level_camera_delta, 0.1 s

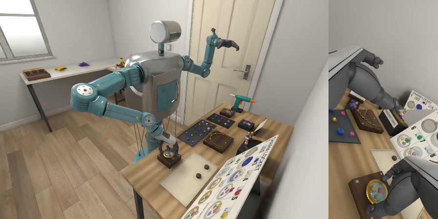R 24 587 590, -1 100 1, 98 1 -22, 41, tips 15 8 125, 15 86 126, 6 43 74. L 419 139 1077, -26 24 -94, -96 2 27, 96, tips 15 12 123, 21 -106 124, 4 -106 125. Base. Camera 636, 0 49 87, 100 0 0

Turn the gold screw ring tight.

R501499499500470500499t499500500i500500500m500500500 L500500500
